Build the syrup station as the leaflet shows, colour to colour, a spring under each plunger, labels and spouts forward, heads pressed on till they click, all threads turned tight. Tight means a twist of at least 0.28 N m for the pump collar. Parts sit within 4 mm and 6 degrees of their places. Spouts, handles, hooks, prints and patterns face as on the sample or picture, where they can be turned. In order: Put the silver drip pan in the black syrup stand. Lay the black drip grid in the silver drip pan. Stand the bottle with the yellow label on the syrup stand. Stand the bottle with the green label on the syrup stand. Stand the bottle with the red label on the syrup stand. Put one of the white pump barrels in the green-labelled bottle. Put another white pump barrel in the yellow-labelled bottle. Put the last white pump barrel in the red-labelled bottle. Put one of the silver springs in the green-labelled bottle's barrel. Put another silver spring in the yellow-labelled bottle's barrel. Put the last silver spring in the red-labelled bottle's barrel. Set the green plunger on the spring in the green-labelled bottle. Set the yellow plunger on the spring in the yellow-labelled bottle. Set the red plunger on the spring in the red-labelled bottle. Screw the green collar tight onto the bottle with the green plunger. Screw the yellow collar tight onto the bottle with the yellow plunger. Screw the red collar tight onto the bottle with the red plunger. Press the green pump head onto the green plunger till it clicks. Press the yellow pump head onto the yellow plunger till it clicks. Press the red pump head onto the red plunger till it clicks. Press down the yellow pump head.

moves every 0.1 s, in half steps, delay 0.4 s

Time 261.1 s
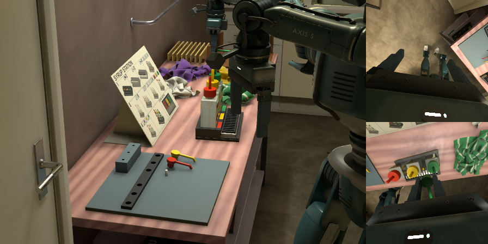C523 R532655787499600499516501599028e583599733 L534614522499600500468500595110e598572485

R500500500
hold
hold
hold
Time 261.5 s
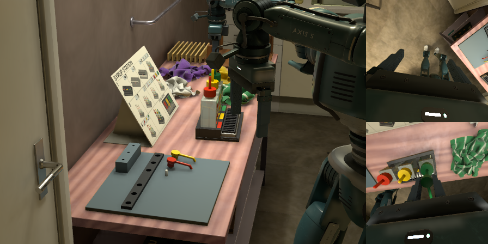C523 R532660790499600500516500599028e581600733 L534614522499600500468500595110e598572485

R500506500498498498500
R500512500
R498514500
R500512500
R500512500
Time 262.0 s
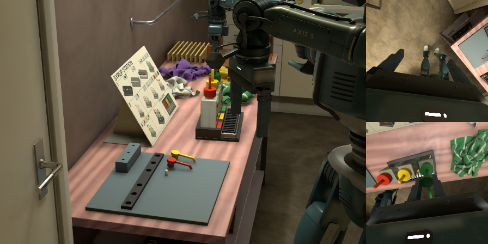C523 R532660790499600500516500599028e581601733 L534614522499600500468500595110e598572485

R500510500
R500508500
hold
hold
